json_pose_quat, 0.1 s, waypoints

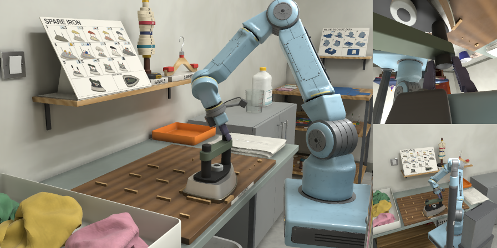R 377 -87 184, -39 -16 -91, 41 -91 -2, 31. Base. Camera 223 1192 513, 22 -95 -22, -97 -23 0
{"arm": {"position": [0.377, -0.087, 0.184], "rotation": [0.037, 0.955, 0.205, -0.214], "gripper": 0.031}, "base": [0.000, 0.000, 0.000]}

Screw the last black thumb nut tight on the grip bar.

{"arm": {"position": [0.377, -0.087, 0.185], "rotation": [0.035, 0.955, 0.203, -0.215], "gripper": 0.000}}
